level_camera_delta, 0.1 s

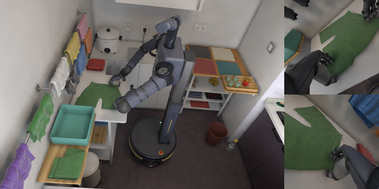R -127 1354 1360, -1 100 0, -100 -1 3, 44, tips 15 17 124, 21 76 125, 4 77 125, -12 77 122, -28 79 109. L -63 1352 1117, 0 100 0, 100 0 -3, 44, tips 15 -17 124, 21 -76 125, 4 -77 125, -12 -77 122, -27 -79 109. Base. Camera 1370, 7 73 68, 100 -9 0

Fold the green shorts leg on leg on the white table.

R501503500500500499491t500504500i500495500m500495500r500495500l500495500 L500500500500500500491t500496500i500505500m500503500r500505500l500504500 B500500500
